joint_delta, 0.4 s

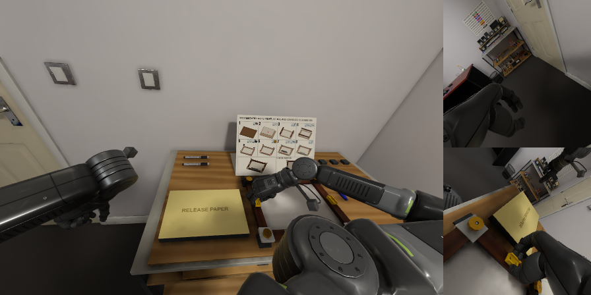R joints 95 137 -101 130 111 -50 -72, 200 -463 59, 19 -18 -96, 67 74 -1, 14, tips 15 33 124, 23 62 125, 6 61 125, -10 43 56, -22 42 50. L joints 103 -1 -95 88 66 -109 127, 487 -45 129, 5 2 -100, -74 -67 -5, 17, tips 15 -31 124, 23 -63 125, 6 -63 125, -10 -40 66, -21 -39 59. Torso joints 230. Base. Head -50 30. Camera 100 -72 537, 51 -66 -55, -76 -64 7

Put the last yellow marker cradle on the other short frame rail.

R501496488496495508496486t503524491i498489496m499488494r500500500l500500501 L500500500500500500500499t500500500i500500501m500500500r500500499l500500500
